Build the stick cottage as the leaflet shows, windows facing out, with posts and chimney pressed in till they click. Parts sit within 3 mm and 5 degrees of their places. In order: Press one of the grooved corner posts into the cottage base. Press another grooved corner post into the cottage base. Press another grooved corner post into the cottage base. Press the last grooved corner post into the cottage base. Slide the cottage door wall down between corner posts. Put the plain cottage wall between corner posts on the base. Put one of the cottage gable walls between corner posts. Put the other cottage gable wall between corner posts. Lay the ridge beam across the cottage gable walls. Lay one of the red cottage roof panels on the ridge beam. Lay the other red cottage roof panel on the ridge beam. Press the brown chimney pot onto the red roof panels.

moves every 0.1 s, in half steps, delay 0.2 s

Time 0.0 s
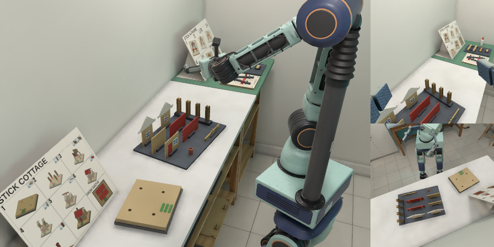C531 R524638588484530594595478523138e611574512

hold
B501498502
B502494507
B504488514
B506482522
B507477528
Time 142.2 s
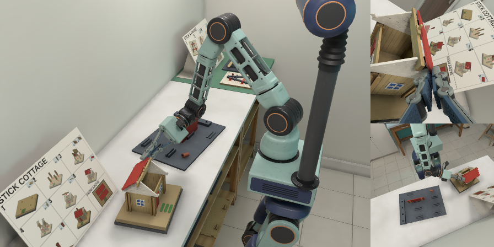C531 R468712537434541437437424517003e537599569

hold
R500500500500500500510
R500500500500500500508
hold
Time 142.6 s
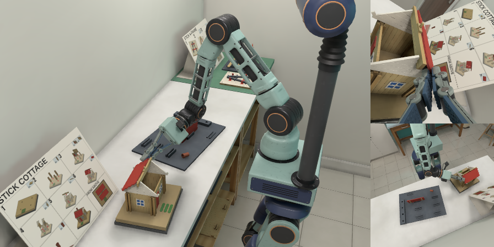C531 R468713537434541437437424517003e536600569

hold
hold
hold
R514492512
R530484526
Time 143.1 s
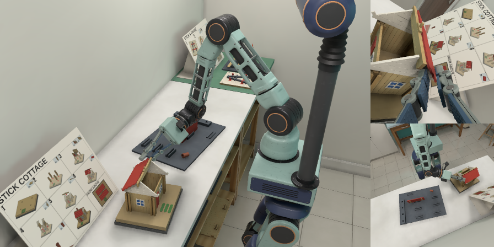C531 R468713537434541437437424517014e536600569

R534484538500502496500e522484498
R531492547497502490500
R535500561492504484500
R542506580491506477500
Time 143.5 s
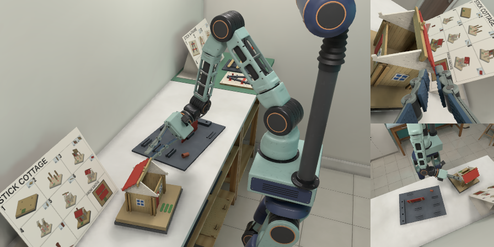C531 R474710543434542438436426518014e540597569

R546506591490506476500
R544504592490504476503
R544506595492506475500
R544506595493506476500
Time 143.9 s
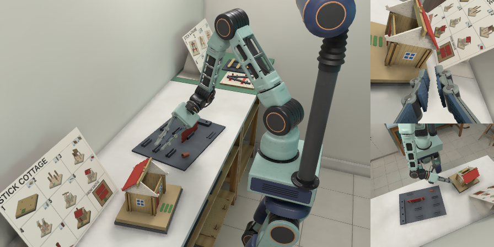C531 R483711560439548437426438525014e544597573

R544504595493506476500
R543502593494506478500
R543502593495506477500
R544500595495506477500
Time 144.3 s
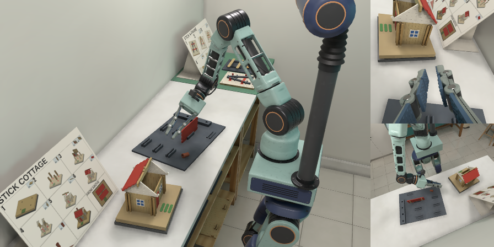C531 R492712581445555437417454532017e546599579

R544500595496506479503e497528530
R542500596498506480500e496532533
R542500596498508480500e501536537
R541500594499508482500e505538539
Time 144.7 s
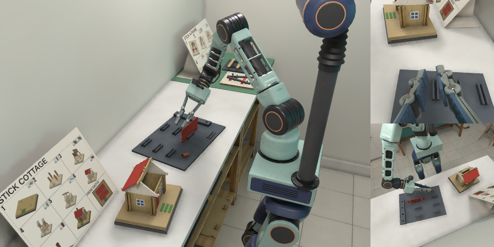C531 R501712602453562437412470537020e547604586

R543502593499508482500
R544506595499508482500
R544510595500508484500
R542516592500508484500
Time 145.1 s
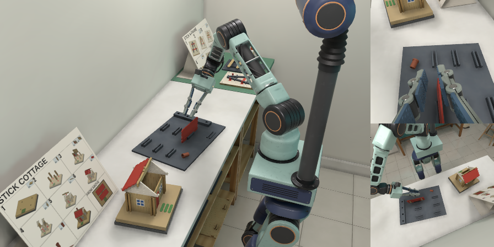C531 R510712623458567438411483542020e547613594

R542526589502508485500
R540538586502508485500
R537554576503508486500
R528566558503508489500
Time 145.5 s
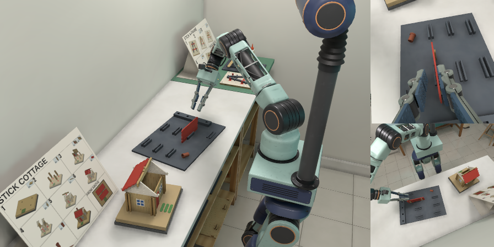C531 R519716643464572441412494546020e551625605

R513560529502508492500
R501548506503506493500
R496526498
R497510499
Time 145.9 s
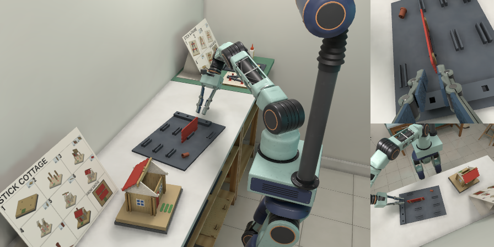C531 R524730653468576443414502551020e554642613

hold
hold
R491514489
R485528479
